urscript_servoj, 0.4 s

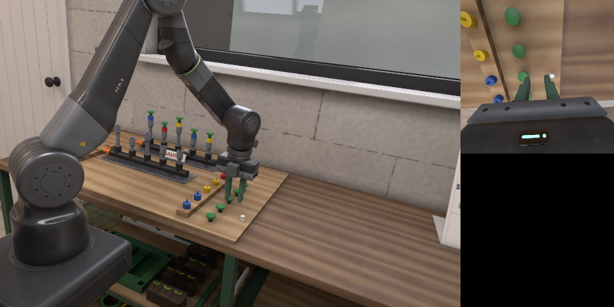R joints 27 39 94 1 46 -28, 444 -265 74, 1 1 -100, 0 -100 -1, 29. Torso joints 478. Base. Camera -348 -562 508, 87 36 -34, 41 -91 10
servoj([0.4707, 0.6850, 1.6429, 0.0197, 0.8077, -0.4805])
rq_move(188)
set_torso([0.478])
set_base([0.000, 0.000, 0.0000])

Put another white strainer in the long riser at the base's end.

servoj([0.5456, 0.7452, 1.6128, 0.0042, 0.7826, -0.5448])
